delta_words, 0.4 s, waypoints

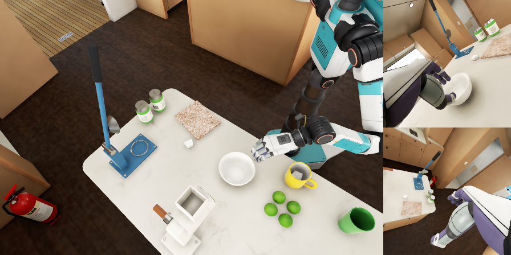R 134 298 769, 0 100 0, -100 0 -7, 93, tips 15 -10 122, 21 103 119, 4 105 123, -13 105 119, -28 101 98. L 181 797 399, -44 90 -5, 89 44 11, 32, tips 15 -24 122, 21 -71 123, 4 -71 123, -12 -72 120, -27 -72 107. Camera 918, -8 83 55, 100 10 0

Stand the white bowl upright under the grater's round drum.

R right 0 L down 36 away 4 tipleft 2 close 1t500500500i500500500m500500500r500500500l499499500
